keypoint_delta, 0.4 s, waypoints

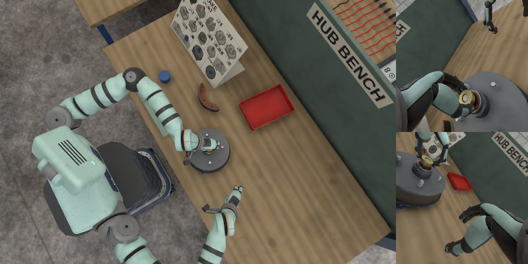R 134 1084 -58, 0 100 0, 63 0 78, 57, tips 13 4 104, 20 73 105, 6 74 106. L 43 1086 142, -1 100 -1, -99 -1 -11, 29, tips 13 -18 104, 20 -59 105, 6 -60 105. Base. Camera 1235, 0 98 19, 100 0 0

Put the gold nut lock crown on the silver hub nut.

R500500500500500500500500500t500499500i500500500m500501500 L500502500514500501485500498t500492498i500504499m499504499
